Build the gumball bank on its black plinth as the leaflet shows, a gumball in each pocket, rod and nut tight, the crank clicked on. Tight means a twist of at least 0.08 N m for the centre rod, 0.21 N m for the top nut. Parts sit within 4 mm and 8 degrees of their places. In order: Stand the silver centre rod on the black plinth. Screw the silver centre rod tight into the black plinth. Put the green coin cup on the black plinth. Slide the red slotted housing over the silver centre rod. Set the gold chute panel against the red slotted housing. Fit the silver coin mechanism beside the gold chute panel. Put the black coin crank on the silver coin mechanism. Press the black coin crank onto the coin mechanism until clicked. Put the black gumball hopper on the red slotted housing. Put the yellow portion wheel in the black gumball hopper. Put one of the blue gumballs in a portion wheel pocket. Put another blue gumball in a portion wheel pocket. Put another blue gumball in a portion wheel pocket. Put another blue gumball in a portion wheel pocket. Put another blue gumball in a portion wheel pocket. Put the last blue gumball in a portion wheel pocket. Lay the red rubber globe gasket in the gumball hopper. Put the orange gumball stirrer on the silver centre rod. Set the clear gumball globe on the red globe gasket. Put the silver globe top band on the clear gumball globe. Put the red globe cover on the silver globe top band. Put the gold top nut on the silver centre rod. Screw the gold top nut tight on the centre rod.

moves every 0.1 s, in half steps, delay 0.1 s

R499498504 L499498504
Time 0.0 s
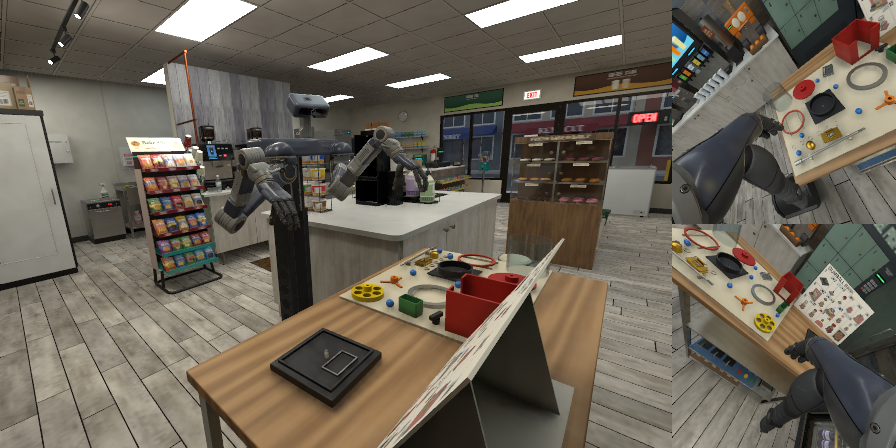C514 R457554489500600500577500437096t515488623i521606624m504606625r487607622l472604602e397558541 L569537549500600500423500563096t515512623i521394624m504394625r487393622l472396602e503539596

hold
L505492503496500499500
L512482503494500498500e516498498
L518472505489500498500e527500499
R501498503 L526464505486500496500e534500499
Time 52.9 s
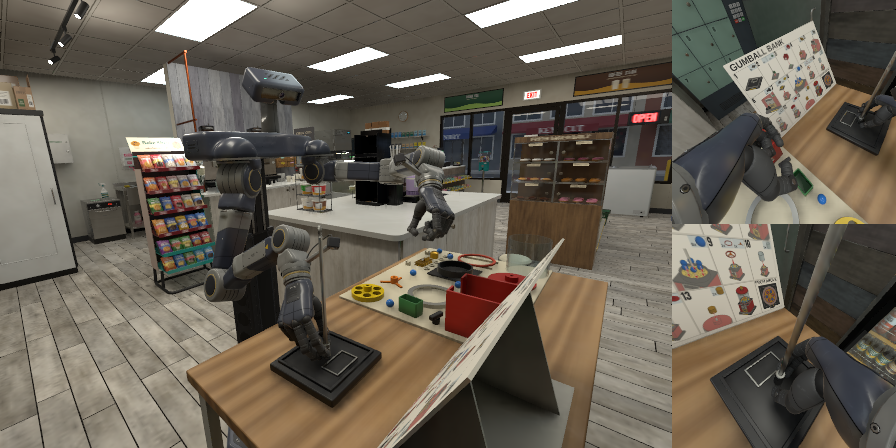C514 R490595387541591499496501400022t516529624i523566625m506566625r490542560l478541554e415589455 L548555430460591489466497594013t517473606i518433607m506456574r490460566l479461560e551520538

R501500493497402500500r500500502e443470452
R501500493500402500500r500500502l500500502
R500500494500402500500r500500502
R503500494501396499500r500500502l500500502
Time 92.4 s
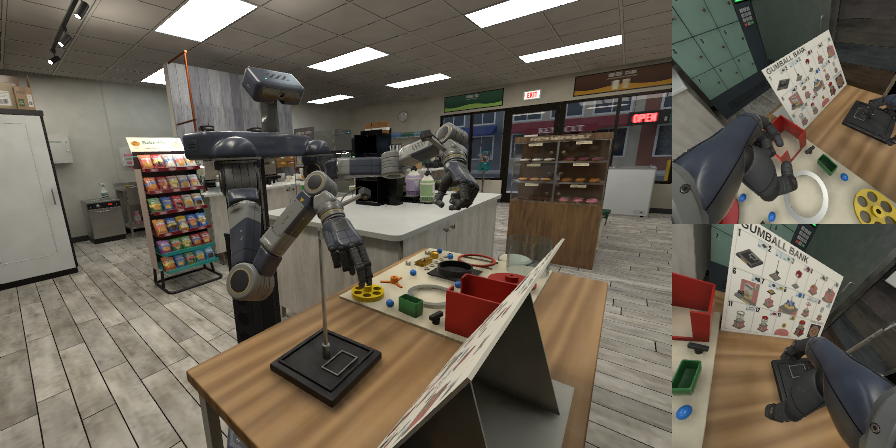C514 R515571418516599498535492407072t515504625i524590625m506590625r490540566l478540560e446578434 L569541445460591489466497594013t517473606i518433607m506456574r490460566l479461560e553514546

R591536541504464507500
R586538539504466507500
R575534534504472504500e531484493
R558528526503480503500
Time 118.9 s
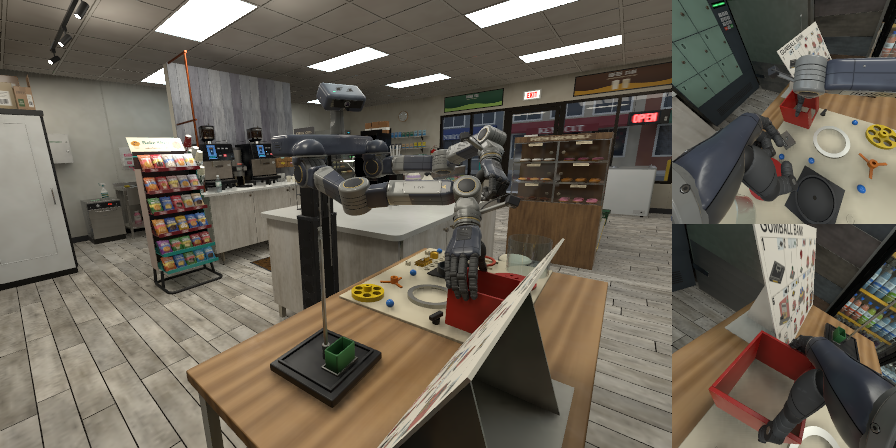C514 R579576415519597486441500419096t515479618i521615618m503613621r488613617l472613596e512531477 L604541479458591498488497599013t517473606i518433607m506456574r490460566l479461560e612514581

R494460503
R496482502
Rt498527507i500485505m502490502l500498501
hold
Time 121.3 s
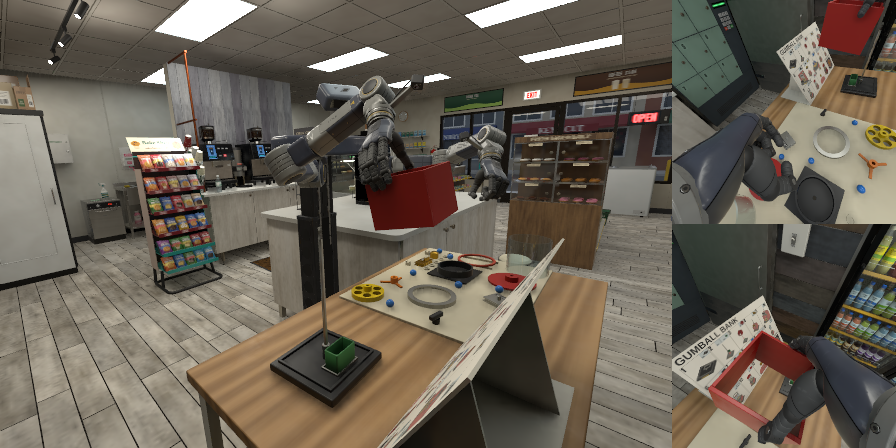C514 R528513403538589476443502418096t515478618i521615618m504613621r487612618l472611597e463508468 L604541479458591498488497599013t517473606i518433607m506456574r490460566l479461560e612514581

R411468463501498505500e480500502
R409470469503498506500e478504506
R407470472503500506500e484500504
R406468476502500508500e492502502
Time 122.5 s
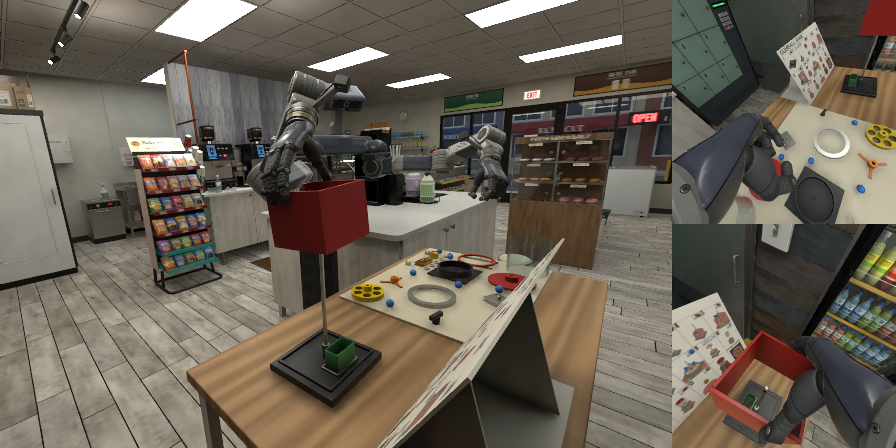C514 R488522388528594482444501417096t515479618i521616618m504613621r488612618l472612597e451522470 L604541479458591498488497599013t517473606i518433607m506456574r490460566l479461560e612515581

R500572507
R499572506
R500572504
R501572503
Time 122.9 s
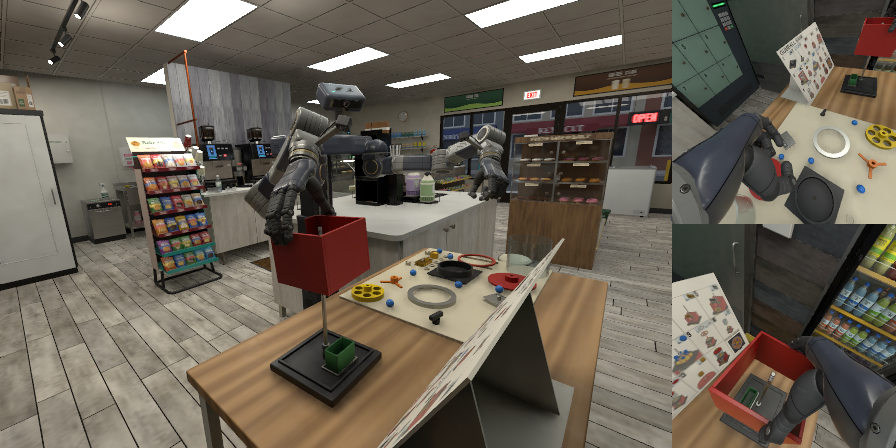C514 R488540388529594482444501417096t515479618i521616618m504613621r488612618l472612597e448534473 L604541479458591498488497599013t517473606i518433607m506456574r490460566l479461560e612514581

R500572504e494544515
R500572504i500487504r501493503e494540515
R500570504e497542517
R500562504e501536514
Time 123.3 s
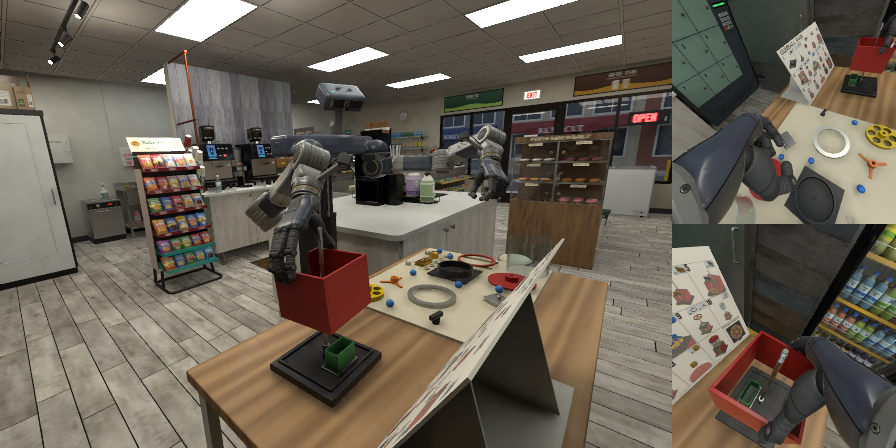C514 R488557388529594482444501417096t515479618i521616618m504613621r488612618l472611597e446544477 L604541479458591498488497599013t517473606i518433607m506456574r490460566l479461560e612514581

R500548504r500491503e500528512
R500526504
hold
hold
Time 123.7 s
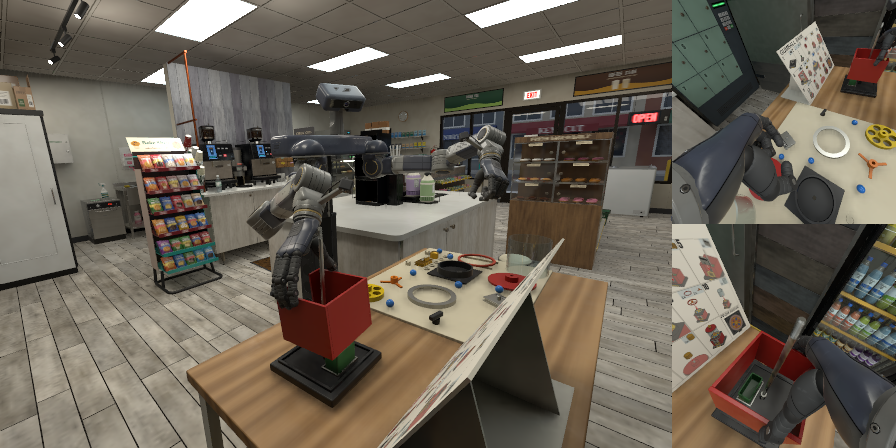C514 R488565388529594482444501417096t515479618i521615618m504613621r487612618l472611597e446549479 L604541479458591498488497599013t517473606i518433607m506456574r490460566l479461560e612515581

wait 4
R500492504
hold
hold
hold
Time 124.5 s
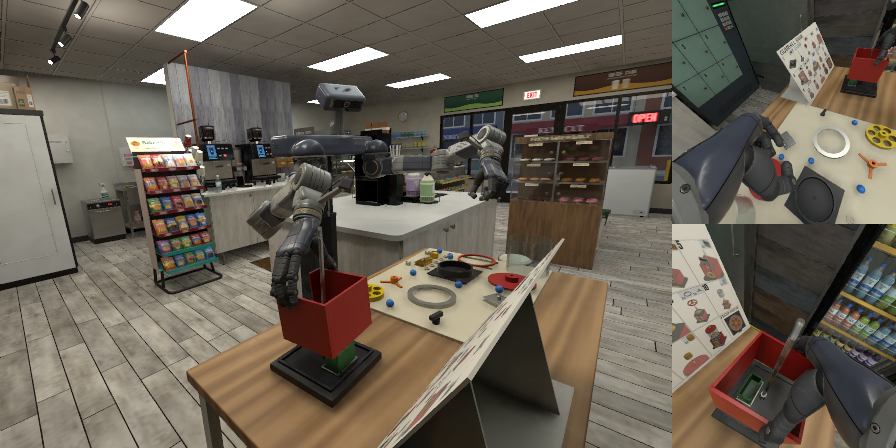C514 R488564388529594482444501417096t515479618i521615618m504613621r487612618l472611597e446548479 L604541479458591498488497599013t517473606i518433607m506456574r490460566l479461560e612515581

R500514504
R500532504499500502500
R500540504
R500536504499500502500r501490503
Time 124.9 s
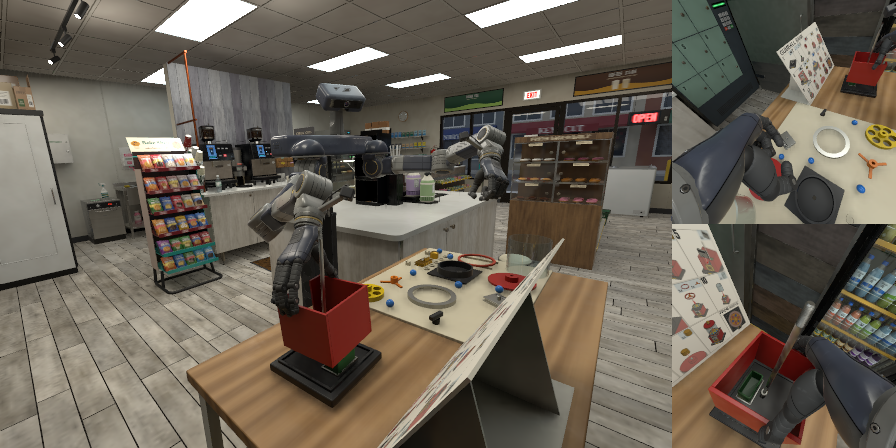C514 R488571388528594482444501417096t515479618i521615618m504613621r487612619l472611597e446552480 L604541479458591498488497599013t517473606i518433607m506456574r490460566l479461560e612515581

R499526506
R500512504
R500506504
R500506504
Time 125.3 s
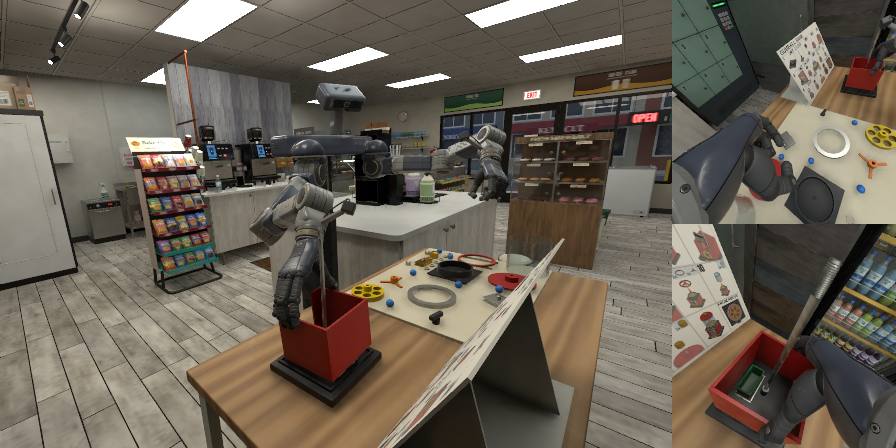C514 R488576389527595482444500417096t515479618i521615618m504613621r488612619l472611597e447554482 L604541479458591498488497599013t517473606i518433607m506456574r490460566l479461560e612515581

R496502502
R494498503
R493494505
R494494503
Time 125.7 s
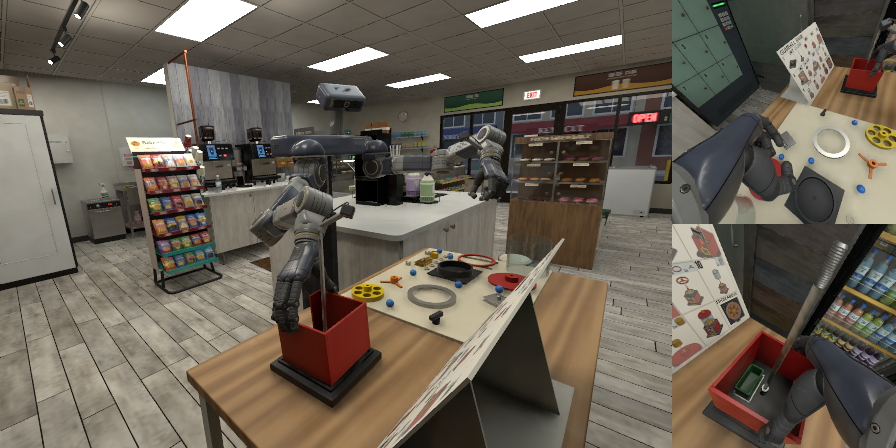C514 R487577388527595482444500417096t515479618i521615618m504613621r488612619l472611597e446555482 L604541479458591498488497599013t517473606i518433607m506456574r490460566l479461560e612515581

R498498503498500503500
R504500505498500508500e504492493
R509502505499500509500e507490492
R509502505498500508500t497527507i500488504l499499501e509494492
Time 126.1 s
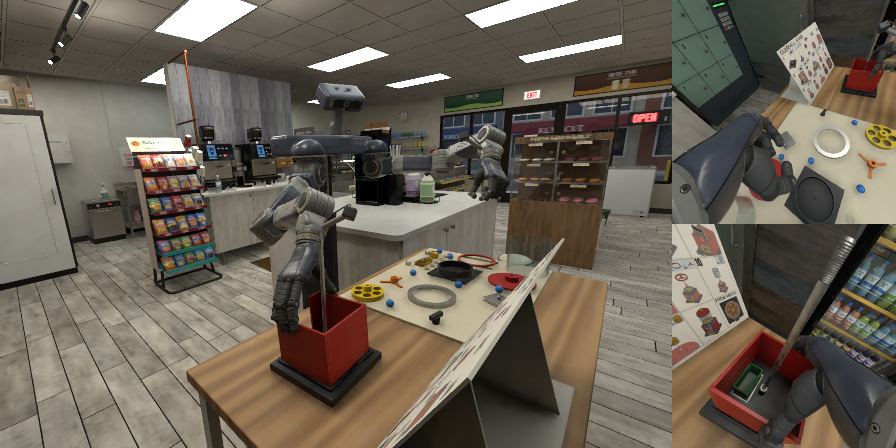C514 R488578388522596482444497417096t515479618i521615618m504613621r488612619l472611597e447554482 L604541479458591498488497599013t517473606i518433607m506456574r490460566l479461560e612514581

hold
R501496505500500500500
hold
hold
hold
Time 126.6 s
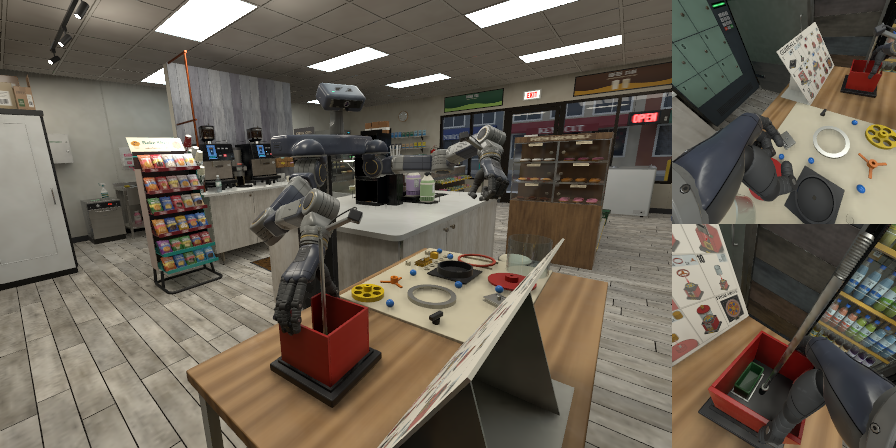C514 R488579389520596482444496417096t515478618i521615618m504613621r488612619l472612597e447554482 L604541479458591498488497599013t517473606i518433607m506456574r490460566l479461560e612514581

hold
R501498503
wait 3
R500500504500500500500t499516506i500494502m501495501r501495502l500499500
Rt501500500i500500501m500500501r500500501l501500500
Rt501499499i500501499m500502499r500501499l500502499
Rt505498499i500502498m500503498r500502498l499503497
R501500503t500497498i500503497m500503497r500503497l499504497
Rt499493495i500508493m500509492r500508494l499509492
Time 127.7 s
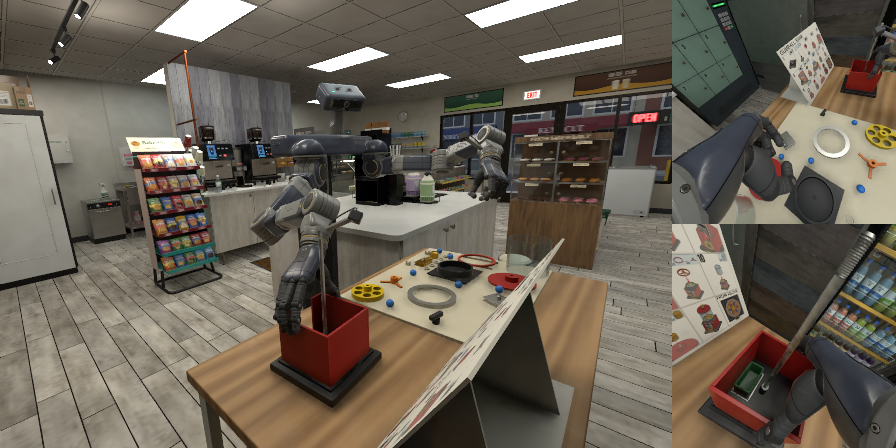C514 R488579389520596482445496417096t518475617i521618616m504616620r488614617l472613596e447554482 L604541479458591498488497599013t517473606i518433607m506456574r490460566l479461560e612514581

Rt498491492i500509493m500510492r500509494l498513486
Rt495494493i500505497r500509494l498508491
Rt497498496i500501500r500506496l499503497
Rt497501499
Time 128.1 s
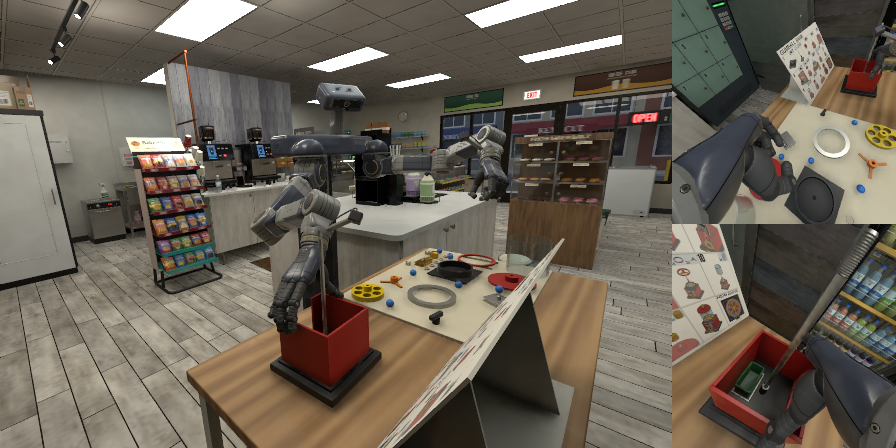C514 R488579389521596482444496417096t515465608i521627610m504626612r488625610l470623586e447554482 L604541479458591498488497599013t517473606i518433607m506456574r490460566l479461560e612514581

R497488505t498501500
R493474508
R492462509t501501502l500499501
R491458511
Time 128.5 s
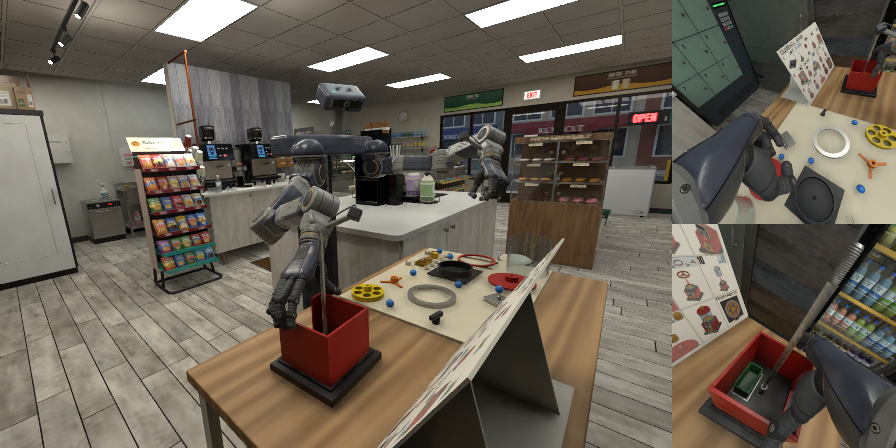C514 R488576389521596482444496417096t513466607i521626610m504627612r488627608l470623586e446553481 L604541479458591498488497599013t517473606i518433607m506456574r490460566l479461560e612514581

R495468509t502501502
R497484505
hold
hold
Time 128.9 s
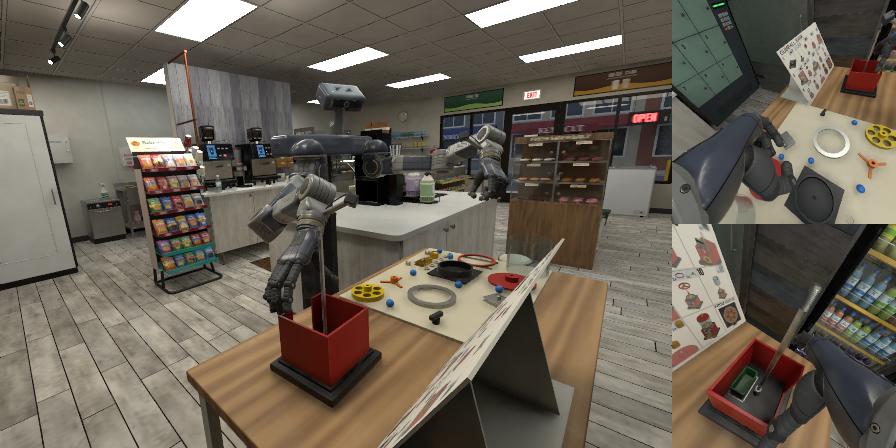C514 R486570390521596482444496417096t515467610i521626610m504627612r488627608l470622587e446552481 L604541479458591498488497599013t517473606i518433607m506456574r490460566l479461560e612514581

hold
R490490513
R480482523
R470474531e474498513
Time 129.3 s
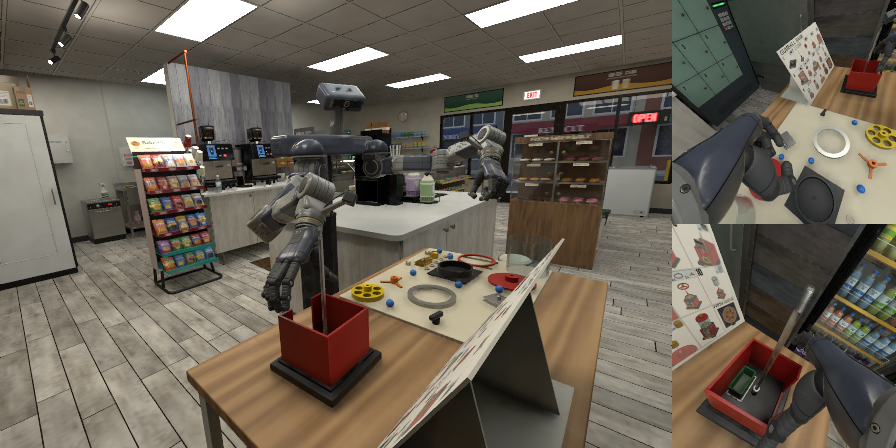C514 R484569392520596482444496417096t515467610i521626610m504627612r488627608l470622587e444552482 L604541479458591498488497599013t517473606i518433607m506456574r490460566l479461560e612514581

R466470536e470496515
R468472532
R477478524
R489488515
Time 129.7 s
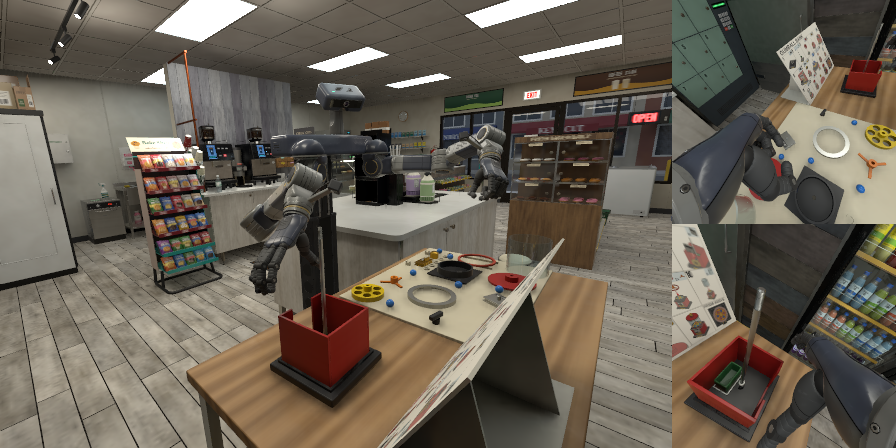C514 R478563398521596481444496417096t515467610i521626610m504627612r488627608l470622587e438552485 L604541479458591498488497599013t517473606i518433607m506456574r490460566l479461560e612514581

hold
hold
hold
hold
B500496500
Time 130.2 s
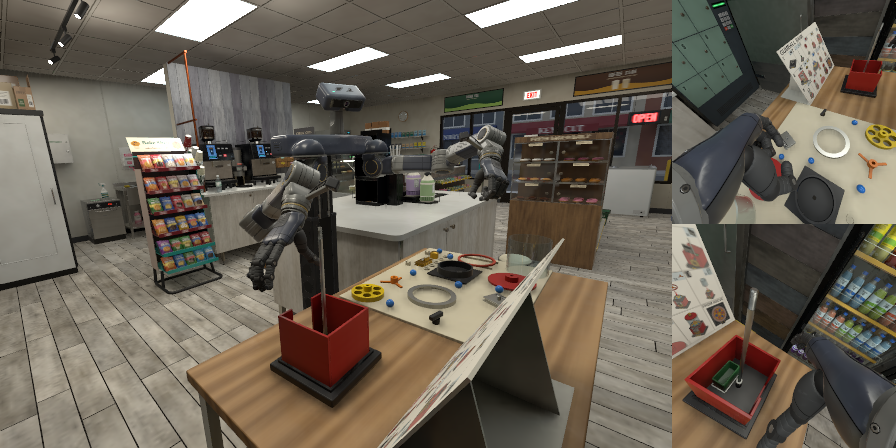C514 R477563399521596482444496417096t515467610i521626610m504627612r488627608l470622587e438552486 L604541479458591498488497599013t517473606i518433607m506456574r490460566l479461560e612514581

B501488500
B502480500
B503472500
B504464500
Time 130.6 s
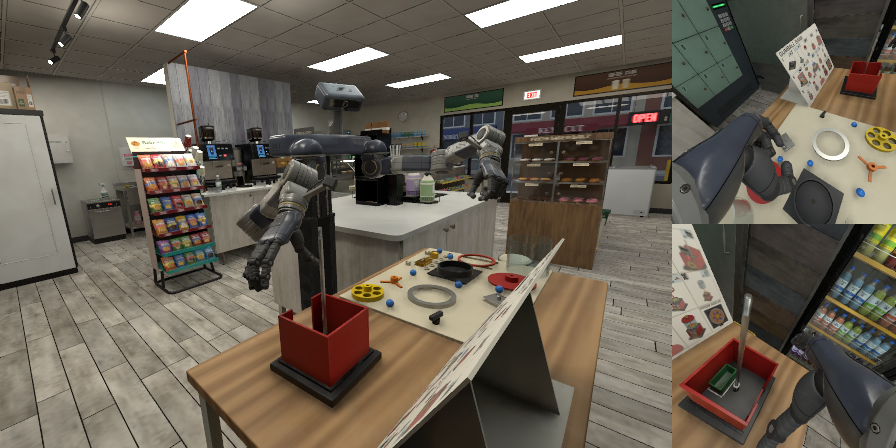C514 R474562395520596481444496417096t515467610i521626610m504627612r488627608l470622587e433552479 L601541475458591498488497599013t517473606i518433607m506456574r490460566l479461560e607514574

B505458501
B506453501
B506448501
B506444500
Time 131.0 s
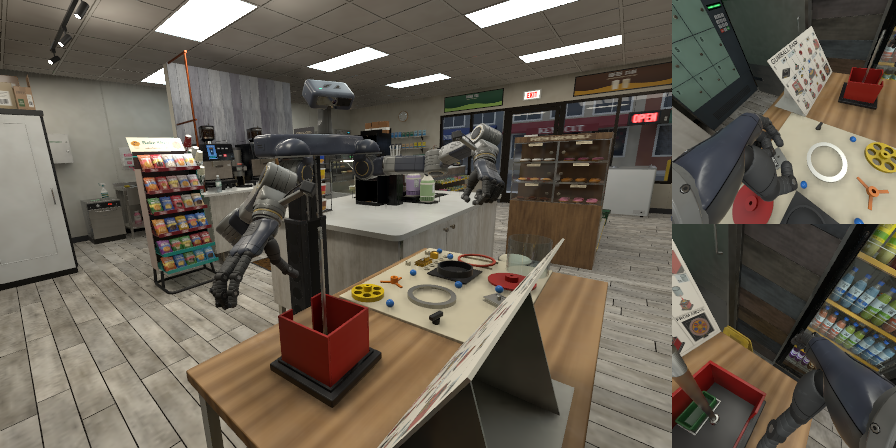C514 R463563378520596482445496417096t515467610i521626610m504627612r488627608l470622587e421552462 L589541459458591498488497599013t517473606i518433607m506456574r490460566l479461560e595514558

B506442500
B506441501
B506440501
B506441500
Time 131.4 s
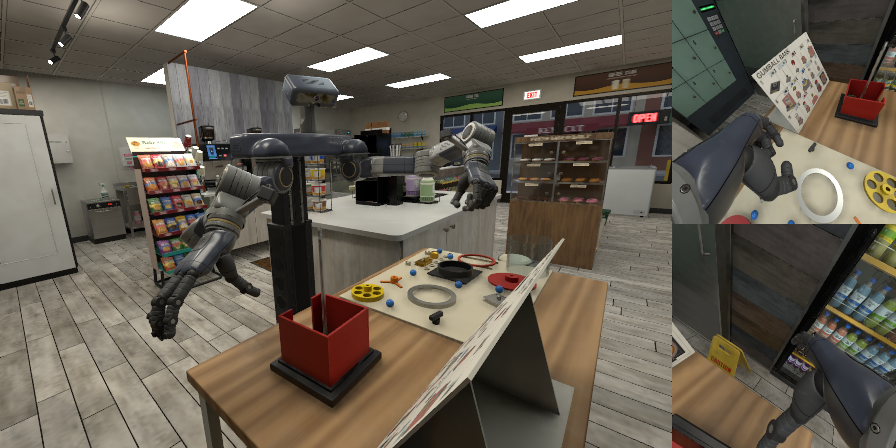C514 R447563357521596482445496417096t515467610i521626610m504627612r488627608l470622587e405552441 L573541438458591498488497599013t517473606i518433607m506456574r490460566l479461560e579514537

B506444500
B506448501
B506452501
B505458500
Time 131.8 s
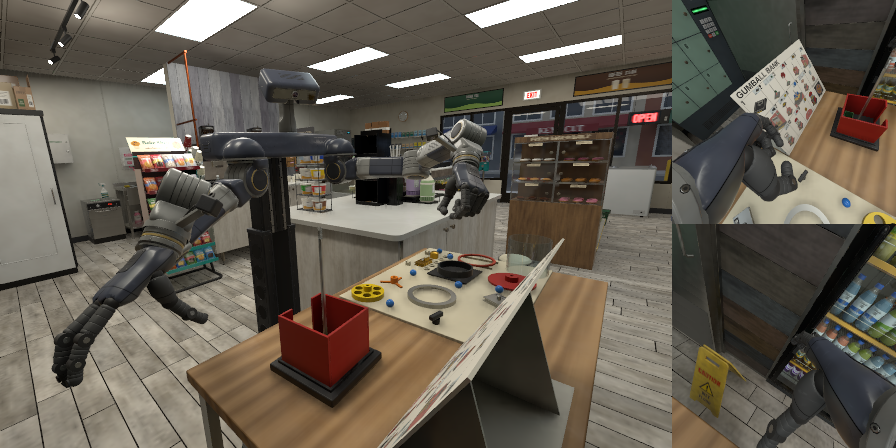C514 R433563337521596482445496417096t515467610i521626610m504627612r488627608l470622587e391552422 L559541418459591498488497599013t517473606i518433607m506456574r490460566l479461560e565514518

B504464500
B503471500
B502478501
B501487500
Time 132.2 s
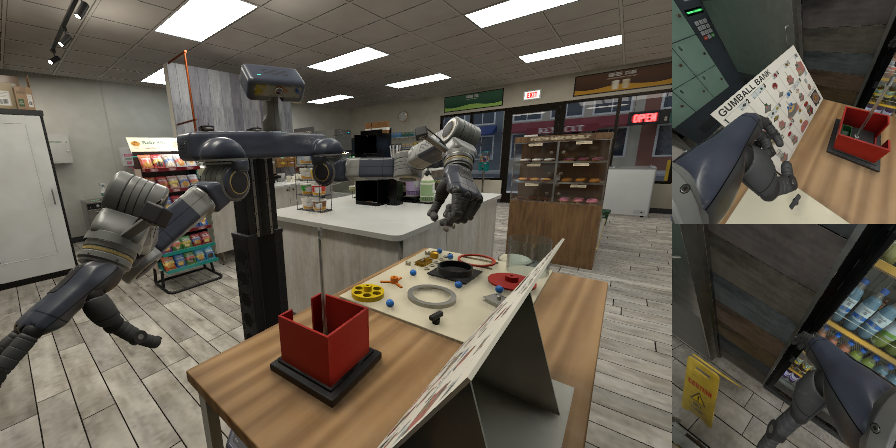C514 R424563325521596482445496417096t515467610i521626610m504627612r488627608l470622587e383552411 L550541406459591498488497599013t517473606i518433607m506456574r490460566l479461560e557514508

B501495500
hold
hold
hold
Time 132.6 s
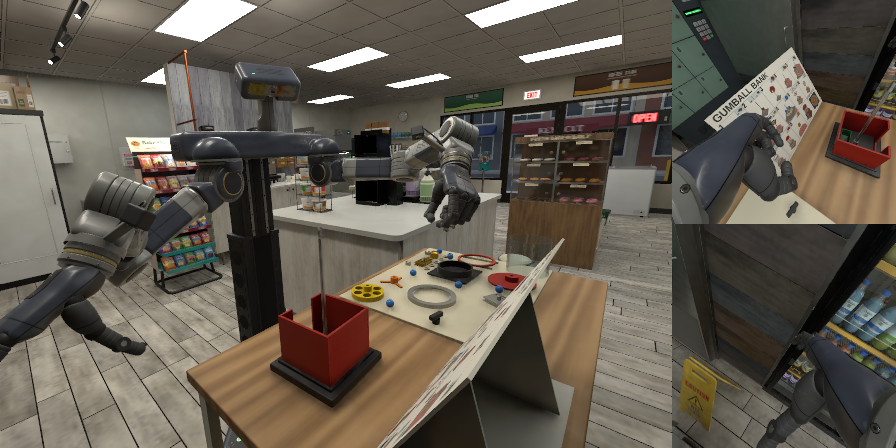C514 R423563323521596482445496417096t515467610i521626610m504627612r488627608l470622587e383552410 L549541405458591498488497599013t517473606i518433607m506456574r490460566l479461560e556515507

hold
hold
hold
hold
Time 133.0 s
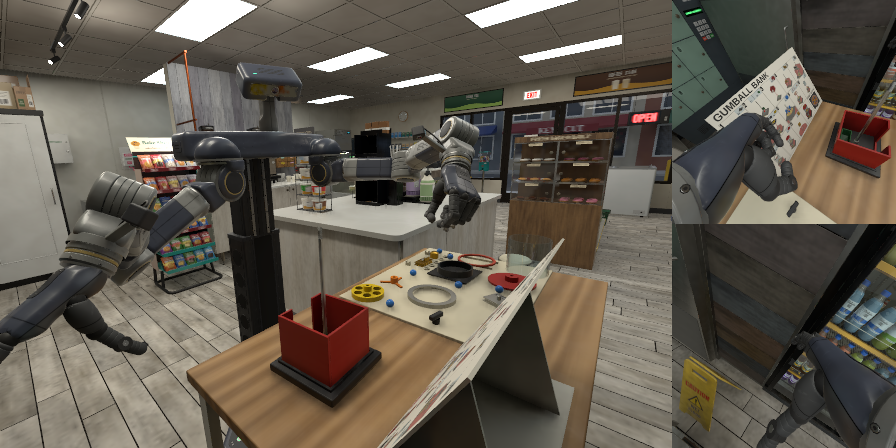C514 R423563323521596482445496417096t515467610i521626610m504627612r488627608l470622587e383552410 L549541404459591498488497599013t517473606i518433607m506456574r490460566l479461560e556514506

hold
E508503
E529510
E552517
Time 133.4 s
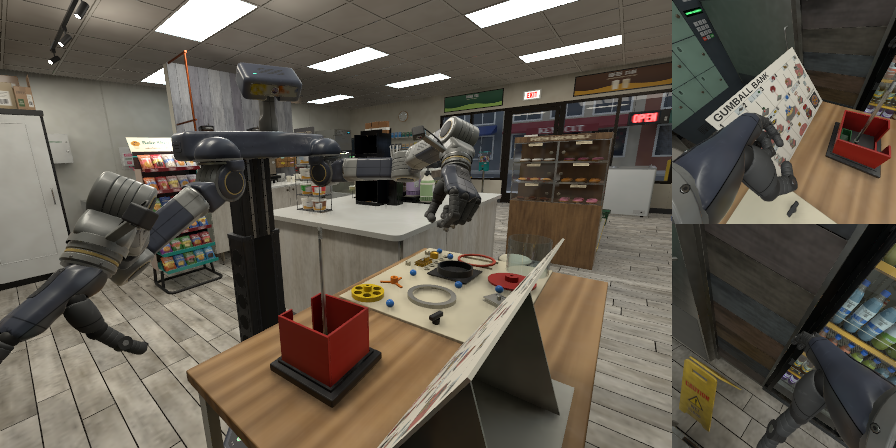C514 R423563323521596482445496417096t515467610i521626610m504627612r488627608l470622587e383552410 L549541404458591498488497599013t517473606i518433607m506456574r490460566l479461560e556514506

E562520
E550516
hold
hold
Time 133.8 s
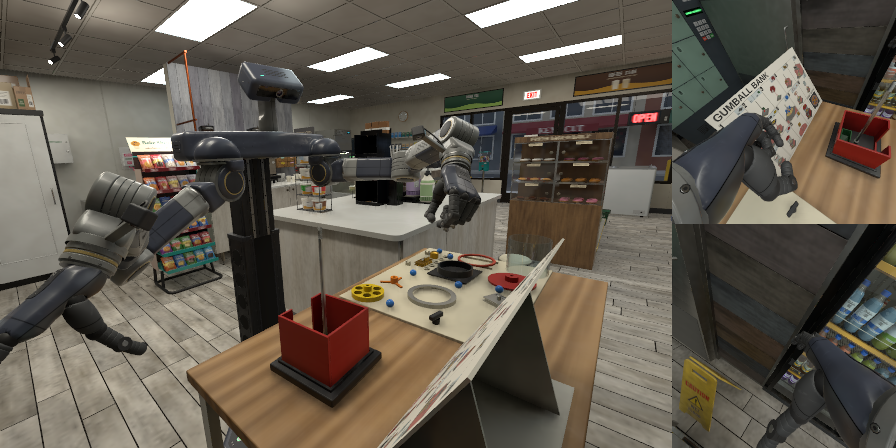C514 R423563323521596482445496417096t515467610i521626610m504627612r488627608l470622587e383552410 L549541404458591498488497599013t517473606i518433607m506456574r490460566l479461560e556514506

hold
hold
hold
hold
R513500510500488500500 L504508527500488500500t500502500i500498500
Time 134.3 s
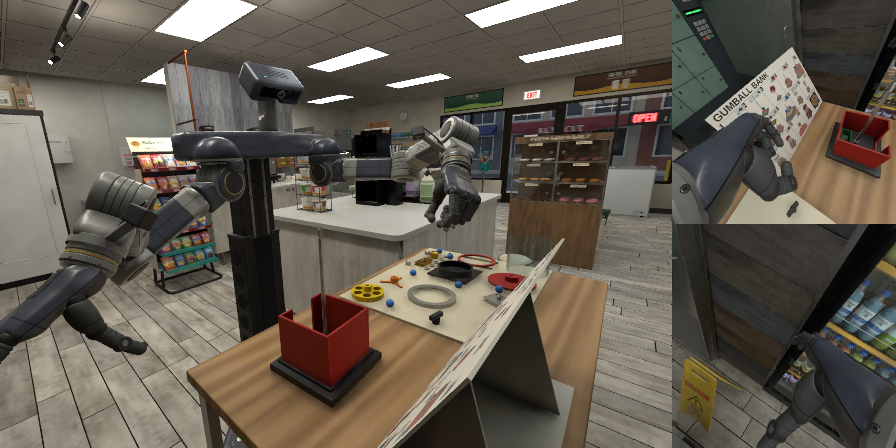C514 R423563323521596482445496417096t515467610i521626610m504627612r488627608l470622587e383552410 L549541404458591498488497599013t517473606i518433607m506456574r490460566l479461560e556514506

R525502517499472501500 L510518554500474500500t499509501i499490500
R538500528499458501500 L518526580499462501500t498510501
R548500535499448504500 L521530597499454501500t499506500e536504618
R552502533499444504500e490508513 L521534602499450501500e525496623
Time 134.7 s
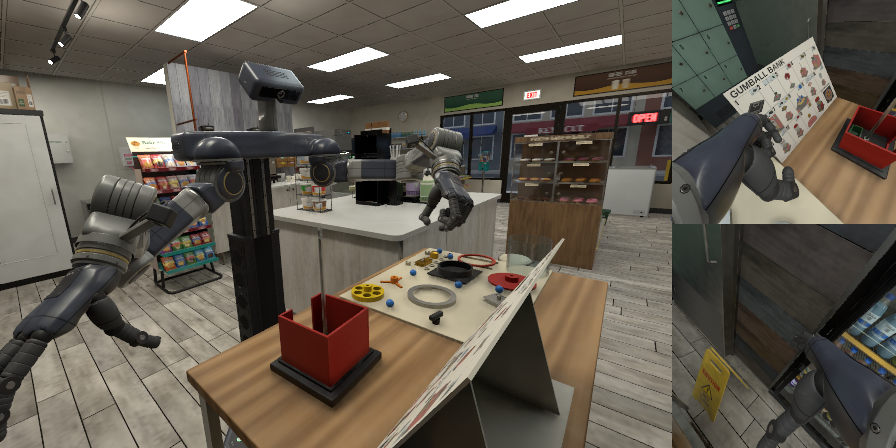C514 R431564328523597488472495404096t515467610i521626610m504627612r488627608l470622587e381555412 L553547419461591486461497592027t516482607i517424607m506456574r490460566l479461560e565517528

R553506532499442501500e493504510 L517534601499450501500e512494616
R552506531499442501500e497506508 L515536599499450501500e501492608
R553508532497442503500e501506504 L517536601499450501500e494492600
R555506533496442501500e503502500 L518536599500450503500e489496592
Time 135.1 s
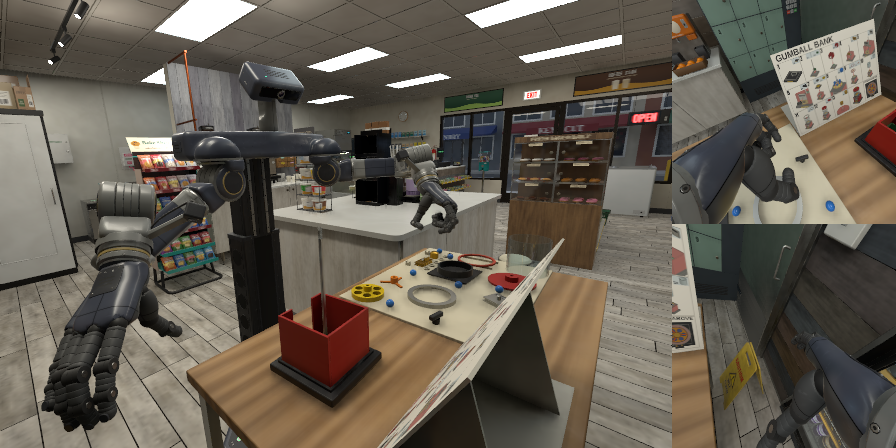C514 R443566335524597497517493402096t515467610i521626610m504627612r488627608l470622587e380556414 L557555441469590470429499570028t516482607i517423607m506456574r490460566l479461560e565515554

R553504535497444500500 L518536599500450503500e483502580
R552504533497444500500 L518536599499450501500e479510573
R553504532496442501500 L518536599500450500500e478516569
R555504533496442501500e511496492 L518536599500448500500e475520563
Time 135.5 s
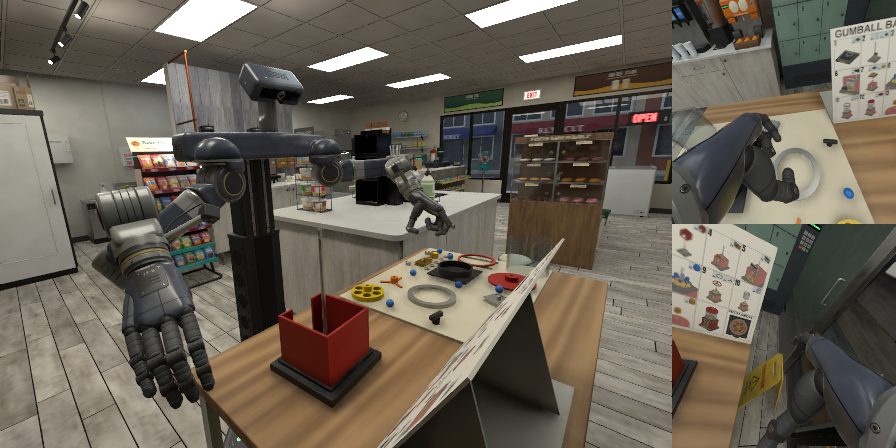C514 R455567343522597505557491418096t515467610i521626610m504627612r488627608l470622587e382556413 L562563462482590459408499539028t516482607i517423607m506456574r490460566l479461560e560517572

R555506533497442500500e526494478 L518538599500448500500e472524558
R553506532497442500500e533494474 L518538599500448500500e471528553
R553504532497442500500e536492474 L520538598500450500500e469530549
R553504532496444499500e537488472 L518538596500450500500e468530545
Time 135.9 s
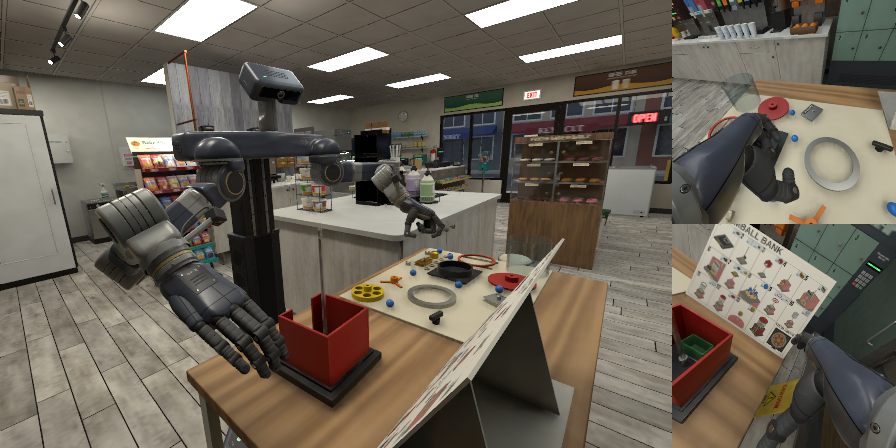C514 R467569350518598512587490452096t515467610i521626610m504627612r488627608l470622587e388554407 L566571484499589454400499500028t516482607i517423607m506456574r490460566l479461560e553523585

R550504532496446499500 L518538596500448500500e468528539
R541504528497456500500 L520538598500448500500e464530538
R531504520499468499500 L520538598500448500500e463530536
R517500512499482499500 L518536596501448499500e466528531
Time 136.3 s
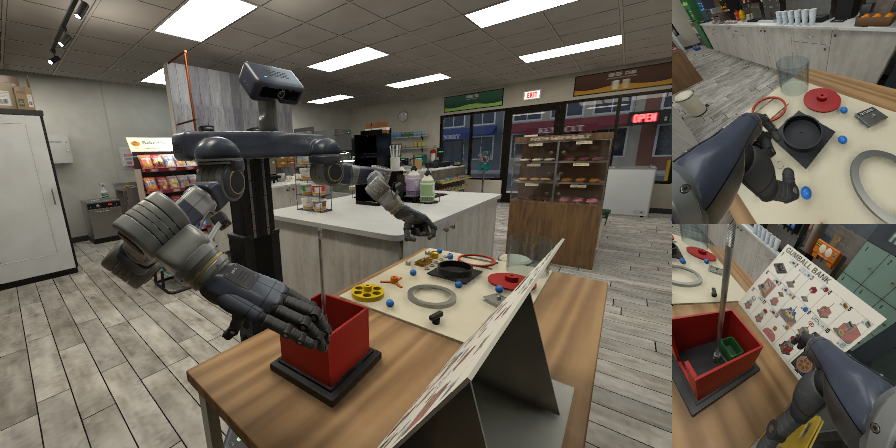C514 R476570356514598516598489484096t515467610i521626610m504627612r488627608l470622587e396551403 L571579505517588456408499462028t516482607i517423607m506456574r490460566l479461560e544530595

L515534591501452499500e466526528
L513530577501460499500e471522519
L510524557500468500500e481516512
L505512531501482501500e493508504
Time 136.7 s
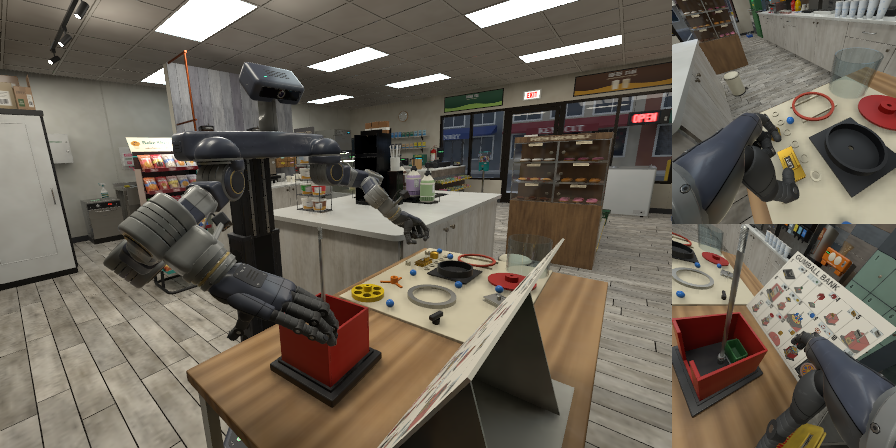C514 R477570356514598516598488487096t515467610i521626610m504627612r488627608l470622587e396551402 L575586522530588463424499435028t516482607i517423607m506456574r490460566l479461560e537534600

hold
hold
L500500500
hold
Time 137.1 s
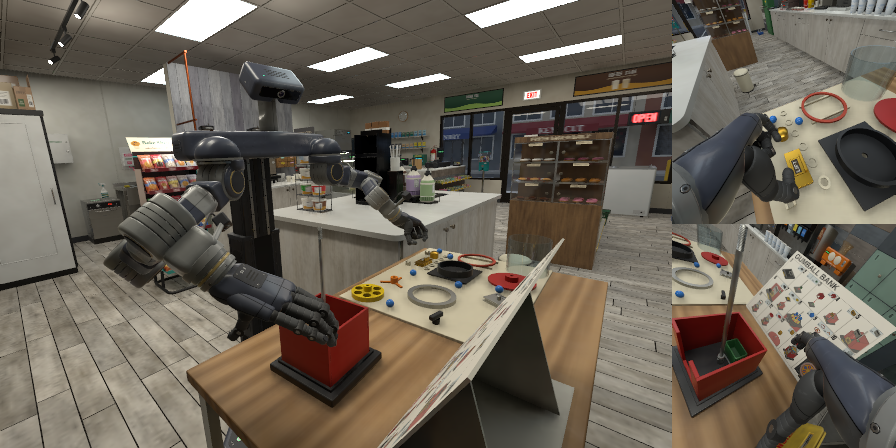C514 R477570356514598516598488486096t515467610i521626610m504627612r488627608l470622587e396551402 L575586523531588465425500433028t516482607i517423607m506456574r490460566l479461560e537535600

hold
R496500501
hold
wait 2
R499498501 L507516490
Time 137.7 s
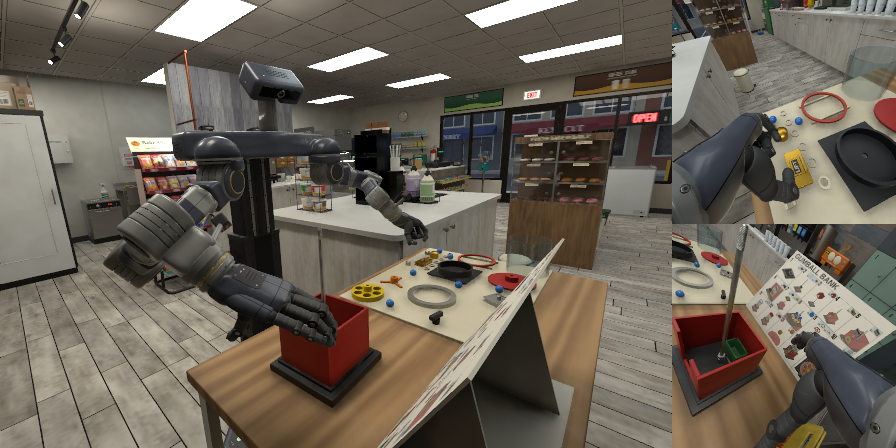C514 R477570356514598516598488486096t515467610i521626610m504627612r488627608l470622587e396551402 L575586523531588465425500433028t516482607i517423607m506456574r490460566l479461560e537535600

L515536478499500499500
L517548475
L517552478e519528468
L510550485501498499500e516526473
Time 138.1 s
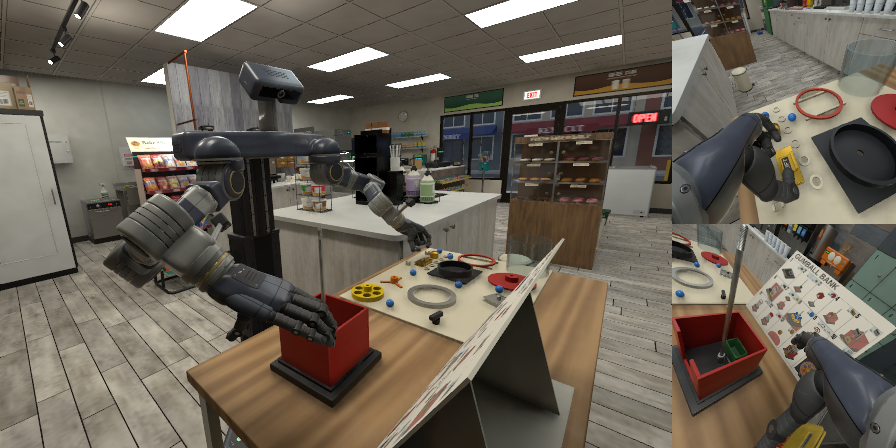C514 R477570356514598516598488486096t515467610i521626610m504627612r488627608l470622587e396551402 L578594518531588465425500433028t516482607i517423607m506456574r490460566l479461560e541541594

L503542494e507520485
L499524501
hold
hold
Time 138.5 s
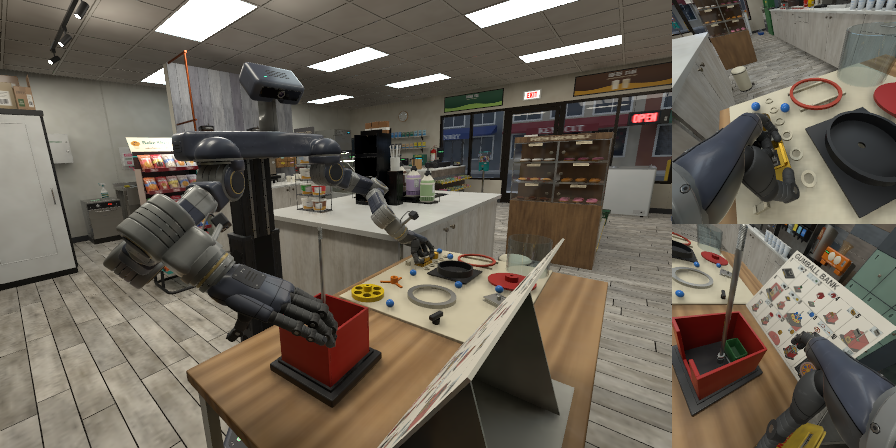C514 R477570356514598516598488486096t515467610i521626610m504627612r488627608l470622587e396551402 L580602517532588465426501433027t517482606i517424607m506456574r490460566l479461560e541544592

Lt499501500i499500500
Lt500496500i500504500
Li500505500
Lt500496500
Li501505500
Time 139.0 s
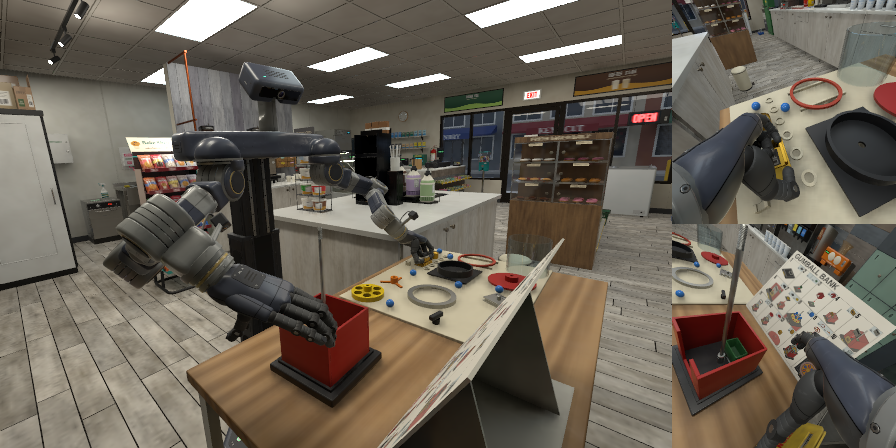C514 R477570356514598516598488486096t515467610i521626610m504627612r488627608l470622587e396551402 L579602517532588465426501433023t517479606i517428607m506456574r490460566l479461560e541544592

Lt499498500
Li500504500
Lt499501500i500502500
Lt500497499i501505498m500500498r500500498l500500498
Lt500493498i502508497m500500497r500500497
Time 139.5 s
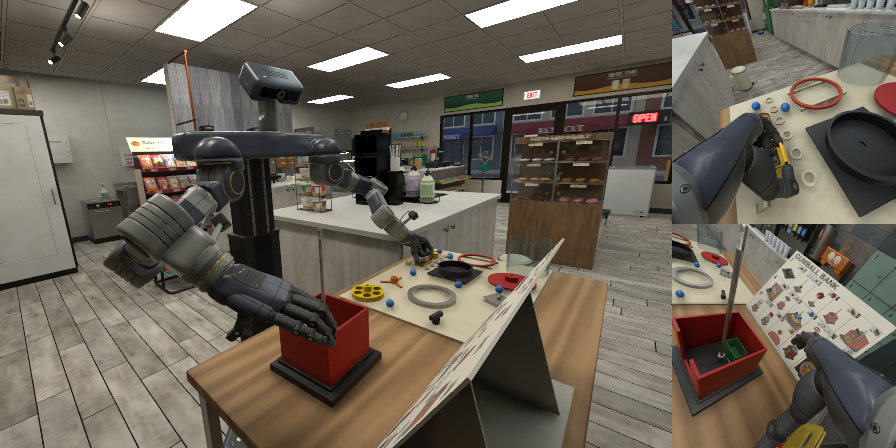C514 R477570356514598516598488486096t515467610i521626610m504627612r488627608l470622587e396551402 L580602517532588465426500433019t517478606i517431607m506456574r490460566l479461560e541544592

Lt500492498i502509496m500500497r500500497l501500497
Lt500493499i501509498m500500497r500500497
Lt500494499i501508498m500500497r500500497l501499498
Lt500495499i501507498m500500497r500500497l500500498
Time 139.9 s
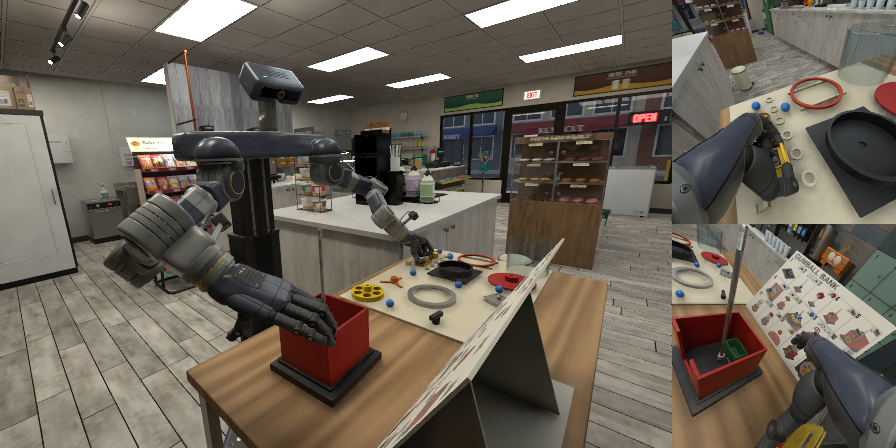C514 R477570356514598516598488486096t515467610i521626610m504627612r488627608l470622587e396551402 L580602517532588465426500433016t518475606i518433607m506456570r490460562l479461556e541544592

Lt500495498i501508497m500500497r500500497l500500498
Lt500494498i501509496m500500497l500500498
R497500503501502499500 L500498500t500492497i501511495m500500497r500499497l500499498
R486510508506508494500 L500480500m500500497l500499498
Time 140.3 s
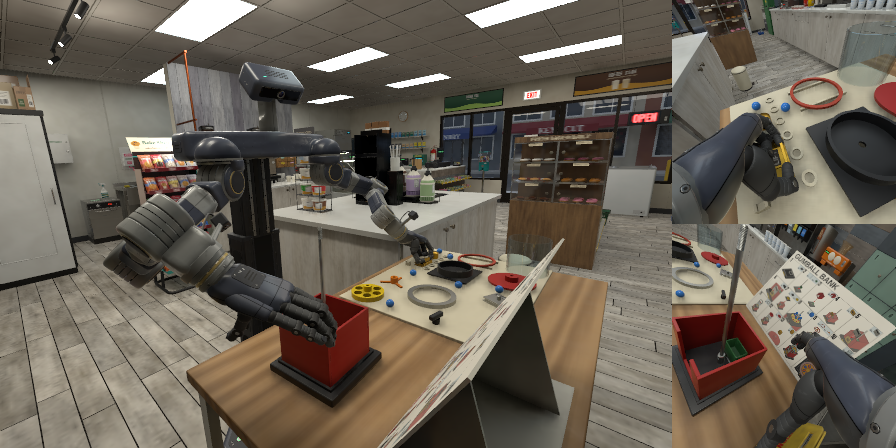C514 R477570356514598516598488486096t515467610i521626610m504627612r488627608l470622587e396551402 L579602517532588465426501433016t518475606i518432608m506456566r490460559l479460554e541544592

R473520515510516493500 L497458500500502500500t500494498i502509496m500499498l500499498
R464528521513520490500 L492446494501506501500t499497499i501506498m500499498r499499499
R460534525514522486500 L485446484504512501500t499498499i501505498l500499499e518474493
R457534525514524486500 L469460463508524503500i501506498r500499499e533472476
